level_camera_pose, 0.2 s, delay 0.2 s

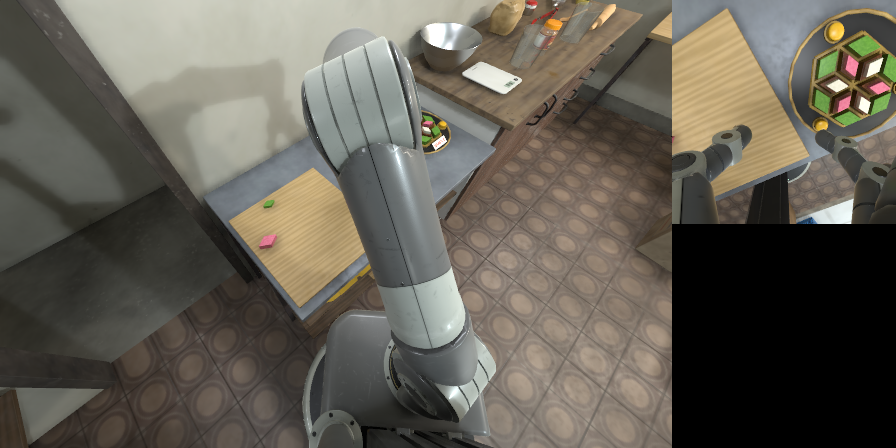R 60 586 605, 1 100 0, 98 -1 20, 74, tips 0 -50 176, 30 124 157, 0 48 178, -30 122 159. Camera 783, 0 84 54, 100 0 0
R515647401501600500598499520074t500500500i500500500m500500500r500500500

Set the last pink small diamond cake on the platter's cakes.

R514647401501600500598499520075i500499501r500504497
